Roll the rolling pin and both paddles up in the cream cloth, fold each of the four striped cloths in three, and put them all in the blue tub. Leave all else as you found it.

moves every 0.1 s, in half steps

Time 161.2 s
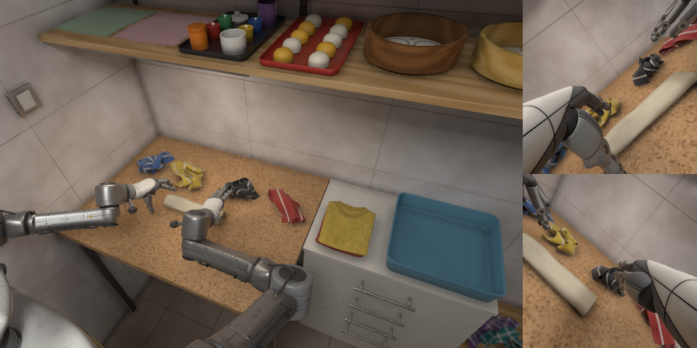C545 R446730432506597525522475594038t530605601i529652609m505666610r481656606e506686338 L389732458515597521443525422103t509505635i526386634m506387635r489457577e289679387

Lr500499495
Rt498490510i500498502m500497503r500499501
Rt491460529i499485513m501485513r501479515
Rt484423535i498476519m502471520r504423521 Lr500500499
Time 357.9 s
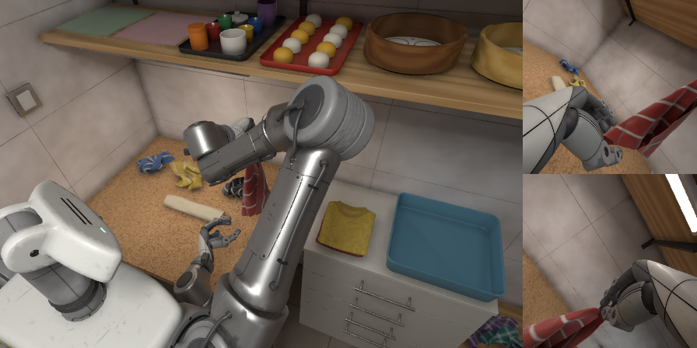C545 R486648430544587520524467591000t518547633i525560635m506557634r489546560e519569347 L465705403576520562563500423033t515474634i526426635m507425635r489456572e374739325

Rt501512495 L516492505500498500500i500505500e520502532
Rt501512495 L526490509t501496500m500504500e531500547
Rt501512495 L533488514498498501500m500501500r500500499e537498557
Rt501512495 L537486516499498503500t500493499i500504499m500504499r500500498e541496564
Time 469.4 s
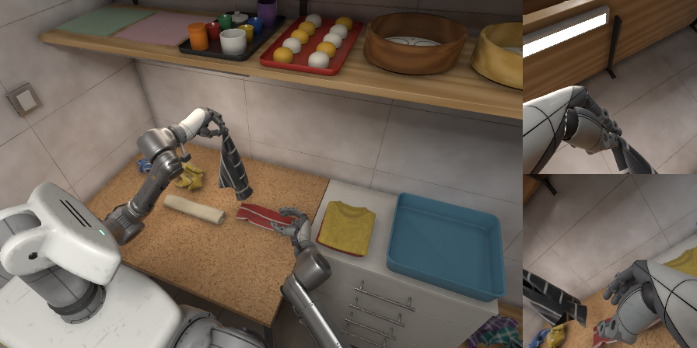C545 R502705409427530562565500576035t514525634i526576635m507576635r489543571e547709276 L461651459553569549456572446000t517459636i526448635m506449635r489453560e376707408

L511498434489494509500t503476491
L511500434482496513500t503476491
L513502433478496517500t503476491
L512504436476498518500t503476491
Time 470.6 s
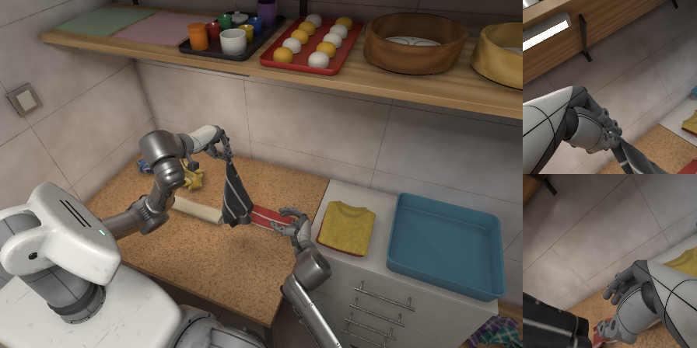C545 R502705409427530562565500576035t514525634i526576635m507576635r489543571e547709276 L465654432533590529447543427000t517458636i527447636m507448636r489453560e398697411

Lt502487496r500501501
Lt502487496
Lt502487496
Lt502487496
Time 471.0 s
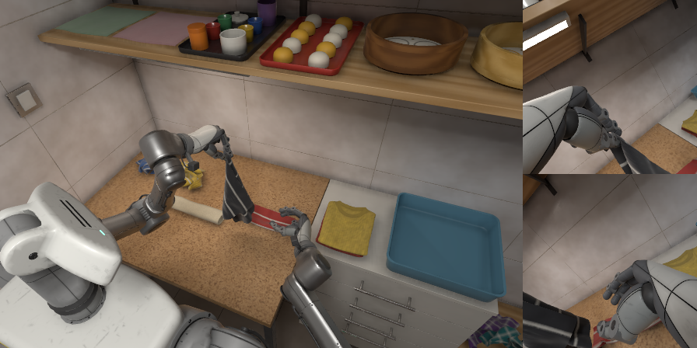C545 R502705409427530562565500576035t514525634i526576635m507576635r489543571e547709276 L465654432533590529447543427000t517458636i527447635m506448636r489454561e398697411

Lt502487496
Lt502487496
Lt502487496
Lt502487496
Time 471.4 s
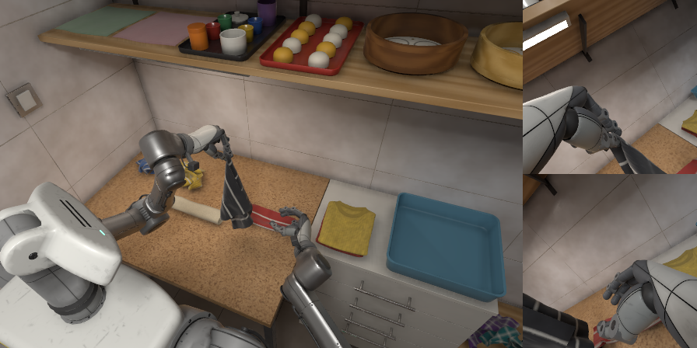C545 R502705409427530562565500576035t514525634i526576635m507576635r489543571e547709276 L465654432533590529447543427000t517458636i527447635m506448636r489454561e398697411

Lt502487496
Lt502487496
Lt502487496
Lt502487496
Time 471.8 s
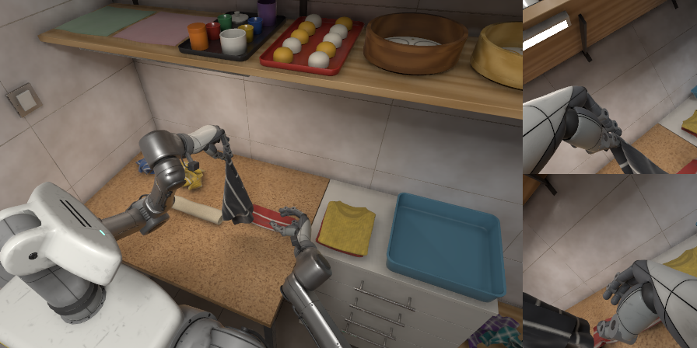C545 R502705409427530562565500576035t514525634i526576635m507576635r489543571e547709276 L465654432533590529447543427000t517458636i527447635m506448636r489454561e398697411

Lt502487496 B496500500
Lt502487496 B484499499
Lt502487496 B467498499
Lt502487496 B454497499
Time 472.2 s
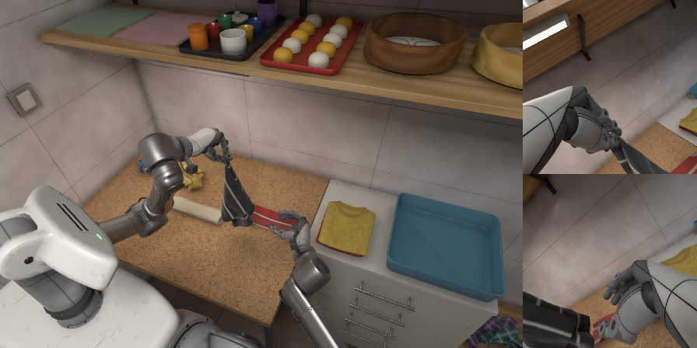C545 R501706405427530562565501576035t514525634i526576635m507576635r489543571e545709270 L464655427533590528447542427000t517458636i527447635m506448636r489454561e396697406

Lt502487496 B450497499
Lt502487496 B454497498
R501504506500500500500 Lt502486496 B465498499
Lt502486496 B482499499
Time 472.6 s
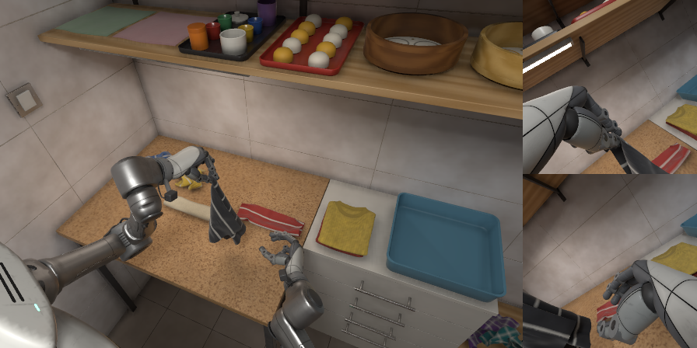C545 R494704384428530562565500576035t514525634i526576635m507576635r489543571e538709252 L457653406533590529447544427000t517458636i527447635m506448636r489454561e389697388

Lt502487496
Lt502487496
Lt502487496
Lt502487496
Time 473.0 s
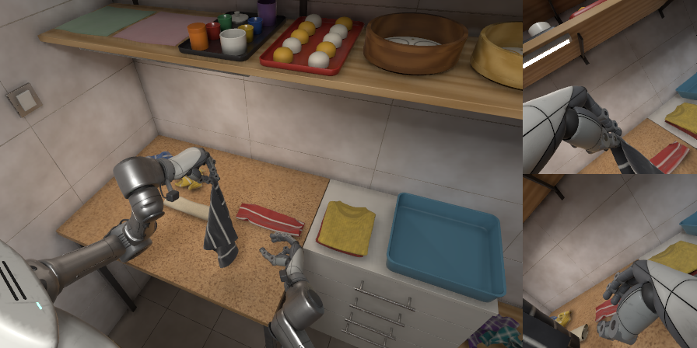C545 R494706385427530562565500576035t514525634i526576635m507576635r489543571e537709251 L457655408533590528447543427000t517458636i527447635m506448636r489454561e389697387

Lt502487496
R495496496 Lt502487496
Lt502487496
Lt502487496
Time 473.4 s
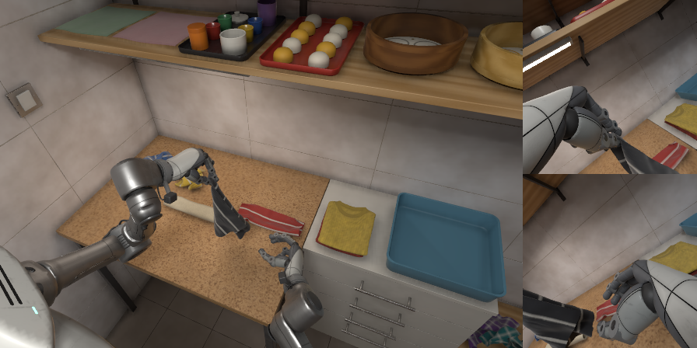C545 R494705384427530562565500576035t514525634i526576635m507576635r489543571e537709251 L457654407533590529447543427000t517458636i527447635m506448636r489454561e389697387

Lt502487496
Lt502487496
Lt502487496
Lt502487496
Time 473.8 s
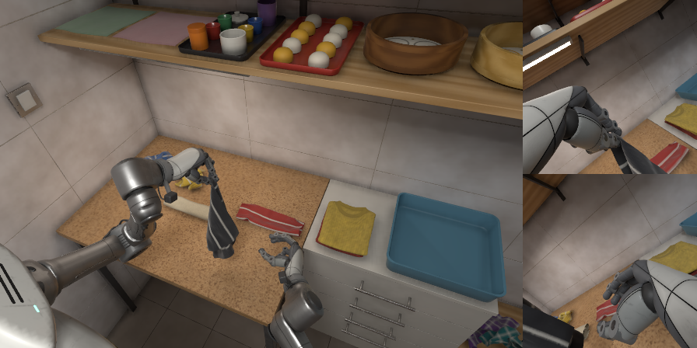C545 R494705384427530562565500576035t514525634i526576635m507576635r489543571e537709251 L457654407533590529447543427000t517458636i527447635m506448636r489454561e389697387

Lt502487496
Lt502487496
Lt502486496
Lt502486496
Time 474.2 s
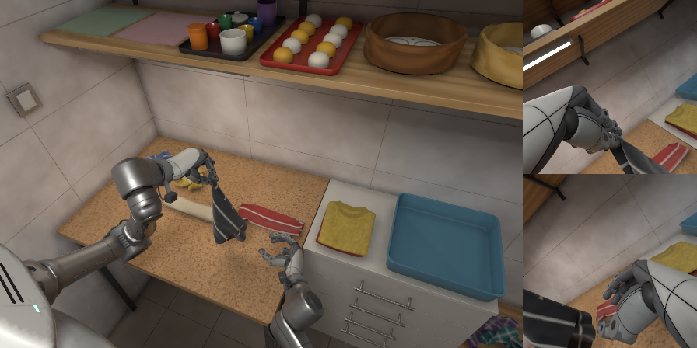C545 R494705384427530562565500576035t514525634i526576635m507576635r489543571e537709251 L457654407533590529447543427000t517458636i527447635m506448636r489454561e389697387

Lt502487496
Lt502487496
Lt502487496
Lt502487496
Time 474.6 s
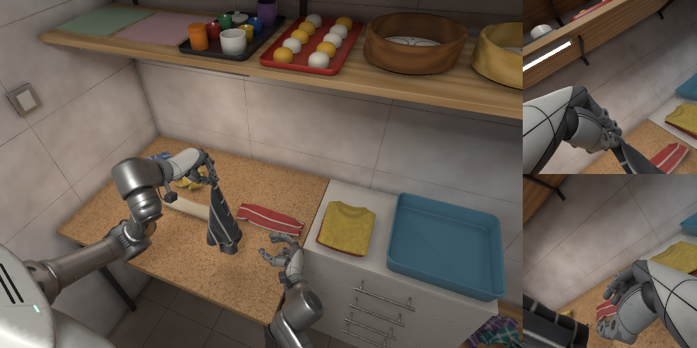C545 R494705384427530562565500576035t514525634i526576635m507576635r489543571e537709251 L457654407533590529447543427000t517458636i527447635m506448636r489454561e389697387

Lt502487496
Lt502487496
Lt502487496
Lt502487496
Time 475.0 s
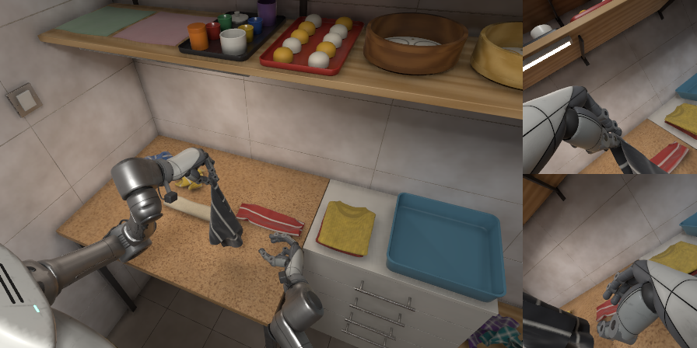C545 R494705384427530562565500576035t514525634i526576635m507576635r489543571e537709251 L457654407533590529447543427000t517458636i527447635m506448636r489454561e389697387

Lt502487496
Lt502487496
Lt502487496
Lt502487496
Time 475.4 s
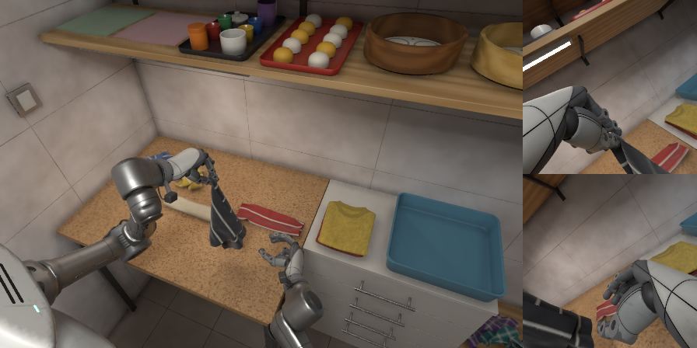C545 R494705384427530562565500576035t514525634i526576635m507576635r489543571e537709251 L457654407533590529447543427000t517458636i527447635m506448636r489454561e389697387

Lt502486496
Lt502486496
Lt502487496
Lt502487496
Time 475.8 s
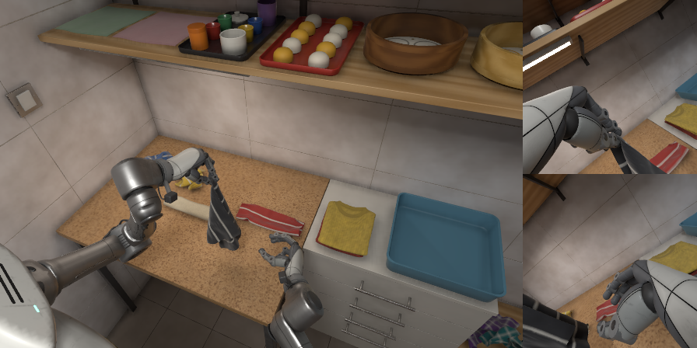C545 R494705384427530562565500576035t514525634i526576635m507576635r489543571e537709251 L457654407533590529447543427000t517458636i527447635m506448636r489454561e389697387

Lt502487496
Lt502487496
Lt502487496
Lt502487496
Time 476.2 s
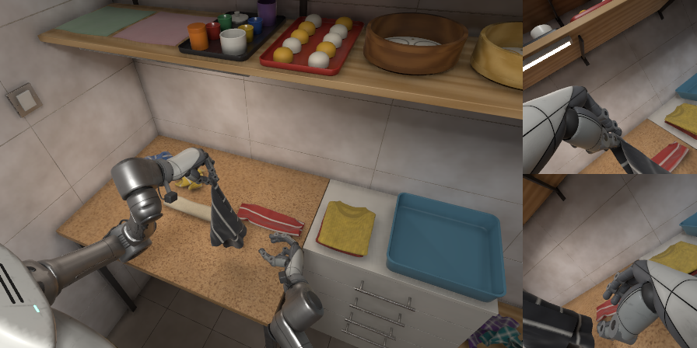C545 R494705384427530562565500576035t514525634i526576635m507576635r489543571e537709251 L457654407533590529447543427000t517458636i527447635m506448636r489454561e389697387

Lt502487496
Lt502487496
Lt502487496
Lt502487496
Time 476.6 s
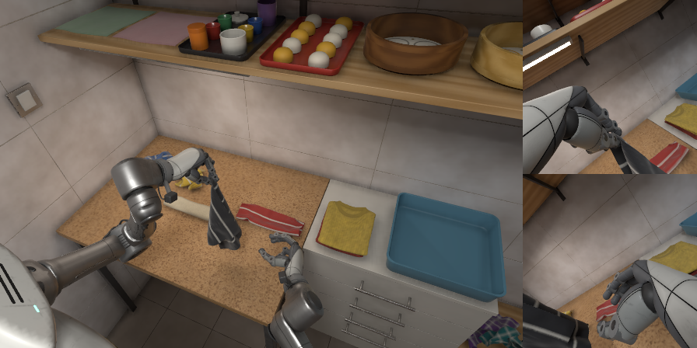C545 R494705384427530562565500576035t514525634i526576635m507576635r489543571e537709251 L457654407533590529447543427000t517458636i527447635m506448636r489454561e389697387

Lt502487496
Lt502487496
Lt502486496
Lt502486496
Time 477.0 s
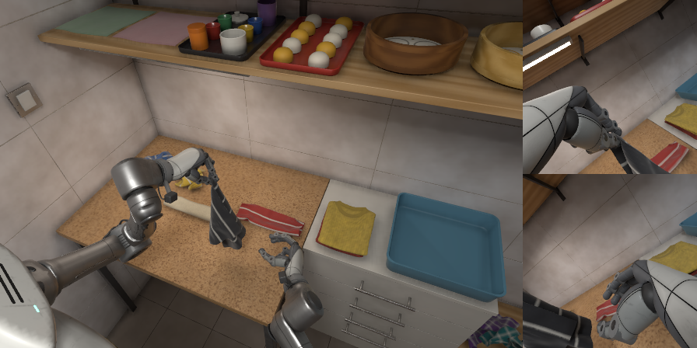C545 R494705384427530562565500576035t514525634i526576635m507576635r489543571e537709251 L457654407533590529447543427000t517458636i527447635m506448636r489454561e389697387

Lt502487496
Lt502487496
Lt502487496
Lt502487496
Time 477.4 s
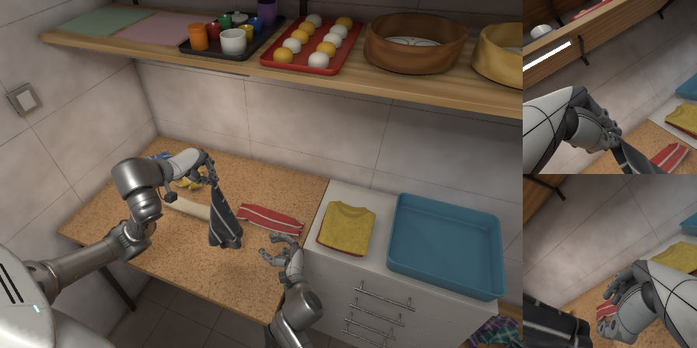C545 R494705384427530562565500576035t514525634i526576635m507576635r489543571e537709251 L457654407533590529447543427000t517458636i527447635m506448636r489454561e389697387

Lt502487496
Lt502487496
Lt502487496
Lt502487496
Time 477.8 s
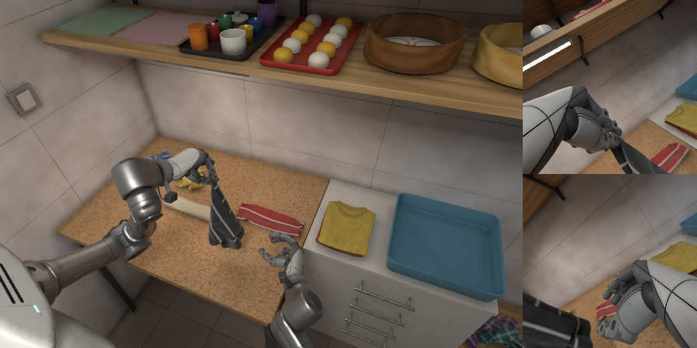C545 R494705384427530562565500576035t514525634i526576635m507576635r489543571e537709251 L457654407533590529447543427000t517458636i527447635m506448636r489454561e389697387

Lt502487496
Lt502487496
Lt502487496
Lt502486496
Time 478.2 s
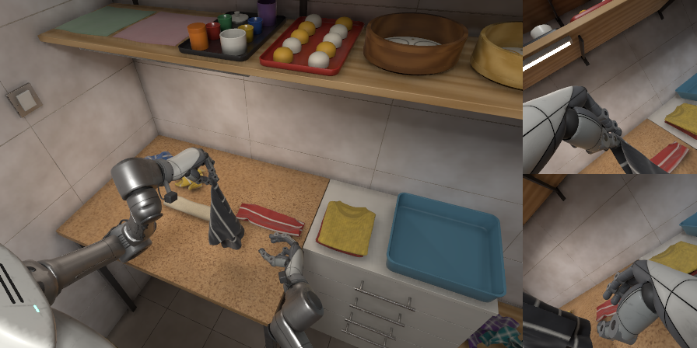C545 R494705384427530562565500576035t514525634i526576635m507576635r489543571e537709251 L457654407533590529447543427000t517458636i527447635m506448636r489454561e389697387

Lt502486496
Lt502487496
Lt502487496
Lt502487496
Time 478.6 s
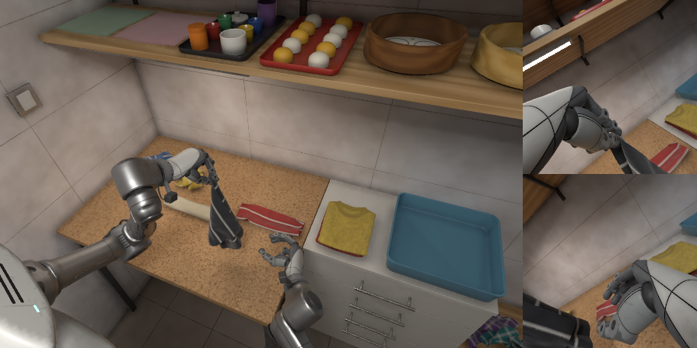C545 R494705384427530562565500576035t514525634i526576635m507576635r489543571e537709251 L457654407533590529447543427000t517458636i527447635m506448636r489454561e389697387

Lt502487496
Lt502487496
Lt502487496
Lt502487496
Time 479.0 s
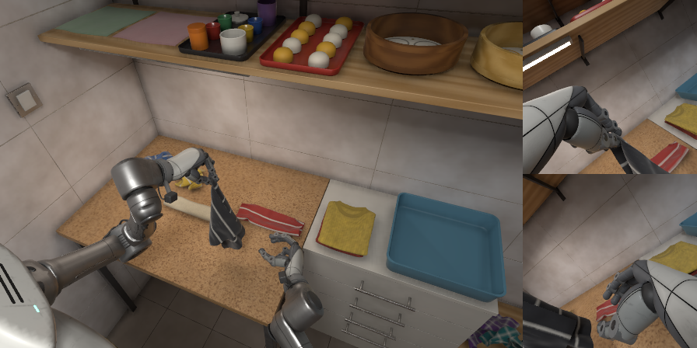C545 R494705384427530562565500576035t514525634i526576635m507576635r489543571e537709251 L457654407533590529447543427000t517458636i527447635m506448636r489454561e389697387

Lt502487496
Lt502487496
Lt502487496
Lt502487496
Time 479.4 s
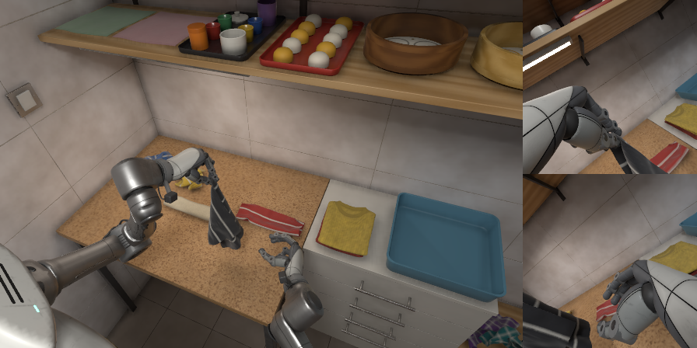C545 R494705384427530562565500576035t514525634i526576635m507576635r489543571e537709251 L457654407533590529447543427000t517458636i527447635m506448636r489454561e389697387

Lt502486496
Lt502486496
L497498499500502500500t502487496
L496498500497506499500t502487496
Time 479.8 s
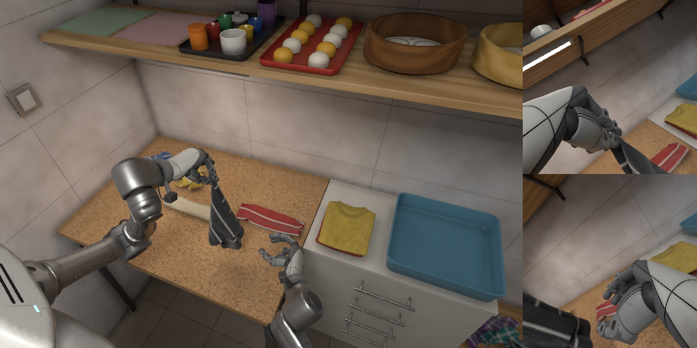C545 R494705384427530562565500576035t514525634i526576635m507576635r489543571e537709251 L457654407533590529446543428000t517458636i527447635m506448636r489454561e389697387

L493498499496510500500t502487496
L493500499495514498500t502487496
L493500499495518498500t502487496
L493498499493520499500t502487496m500505497
